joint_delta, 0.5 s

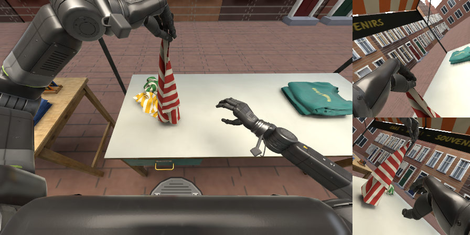R joints -18 64 -6 126 -16 6 72, 396 -209 1022, 58 50 -64, 49 41 77, 60, tips 15 9 124, 21 85 126, 4 84 125, -13 85 122, -27 87 109. L joints 84 41 -54 116 65 -50 31, 476 15 1303, 42 -49 -76, -51 57 -65, 0, tips 13 -39 125, 21 -50 126, 5 -50 127, -13 -47 122, -27 -49 110. Torso joints 363. Base. Head 0 54. Camera 66 -1 1446, 58 0 -81, 0 -100 0

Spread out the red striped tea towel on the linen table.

R498445507501554458544501t500500500i501500500m500500500r500499500l500500500 L455471540520345470715500t505466483i498519491m500511494r500500500l500500500 B500500500 E499500
